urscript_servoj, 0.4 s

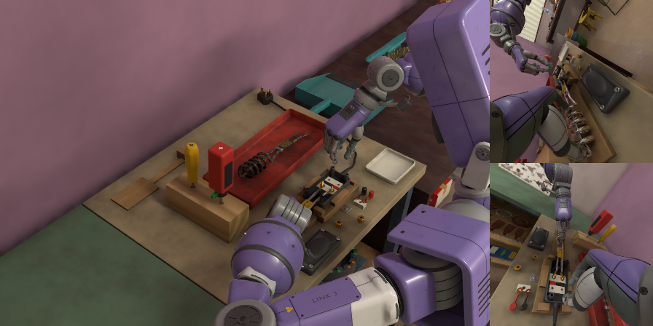R joints 122 62 -91 113 106 -56 -25, 472 -143 948, -1 1 -100, 32 95 0, 9, tips 15 30 124, 15 63 125, 6 44 75, -10 41 66. L joints 104 67 -84 135 59 -46 -18, 452 122 902, 51 8 -86, -11 99 2, 47, tips 16 -5 124, 16 -88 125, 6 -45 63, -10 -43 56. Torso joints 373. Base. Camera -154 909 1926, 51 -57 -64, -74 -68 2
servoj([2.1306, 1.0773, -1.5822, 1.9677, 1.8497, -0.9759, -0.4301]) # right
rq_move(231) # right
set_thumb([0.015, 0.030, 0.124]) # right
set_index([0.015, 0.063, 0.125]) # right
set_middle([0.006, 0.044, 0.075]) # right
set_ring([-0.010, 0.041, 0.066]) # right
servoj([1.8082, 1.1662, -1.4659, 2.3588, 1.0257, -0.7983, -0.3107]) # left
rq_move(131) # left
set_thumb([0.016, -0.005, 0.124]) # left
set_index([0.016, -0.088, 0.125]) # left
set_middle([0.006, -0.045, 0.063]) # left
set_ring([-0.010, -0.043, 0.056]) # left
set_torso([0.373])
set_base([0.000, 0.000, 0.0000])

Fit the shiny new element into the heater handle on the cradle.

rq_move(230) # right
set_thumb([0.015, 0.029, 0.125]) # right
set_index([0.015, 0.064, 0.126]) # right
set_ring([-0.010, 0.041, 0.067]) # right
servoj([1.8073, 1.1674, -1.4656, 2.3587, 1.0260, -0.7956, -0.3110]) # left
rq_move(99) # left
set_thumb([0.016, 0.006, 0.124]) # left
set_index([0.016, -0.099, 0.125]) # left
set_middle([0.006, -0.044, 0.067]) # left
set_ring([-0.010, -0.042, 0.059]) # left
